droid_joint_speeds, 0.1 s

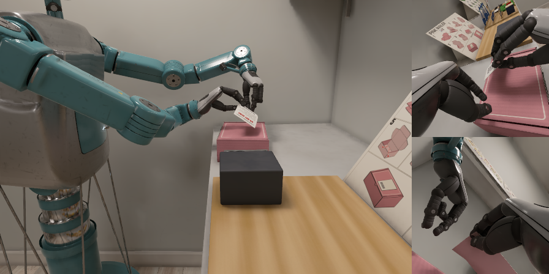R joints 64 -9 -91 71 -51 -96 95, 595 78 972, 92 -18 -34, 33 -7 94, 0, tips 15 42 124, 23 52 125, 6 53 125. L joints 77 13 -24 44 70 -90 -49, 641 142 949, -13 -17 -98, -42 90 -11, 1, tips 15 -35 124, 16 -59 126, 6 -44 75. Torso joints 259. Base. Camera 455 -767 1118, 3 96 -28, 100 -4 -4

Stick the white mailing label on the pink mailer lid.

[0.00, 0.00, 0.00, 0.00, 0.00, 0.00, 0.00, 1.00, 0.000, 0.000, 0.000, 0.000, 0.000, 0.000, 0.000, 0.000, 0.000, -0.01, 0.00, 0.00, 0.01, 0.00, 0.00, 0.00, 0.99, 0.000, 0.000, 0.000, 0.000, 0.000, 0.000, 0.000, 0.000, 0.000, 0.000, 0.000, 0.000, 0.00]
